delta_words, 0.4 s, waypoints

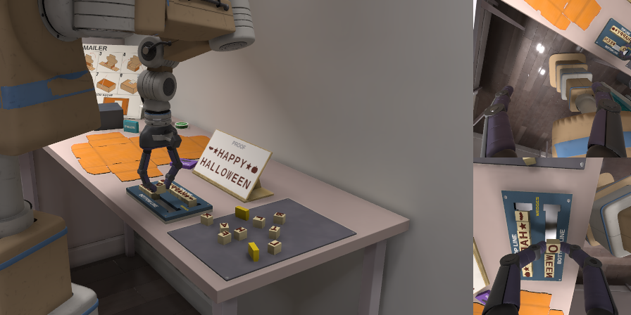R -173 458 1149, 0 100 -1, -82 0 -58, 16, tips 0 -15 145, 0 18 147. L -519 147 1274, 0 100 0, 90 0 -44, 126, tips 0 75 146, 0 -74 147. Base. Camera 515, 0 32 95, 100 -1 0

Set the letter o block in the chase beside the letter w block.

R left 9 down 8 away 16 tipaway 1 close 15t500524487i500462479 L right 0
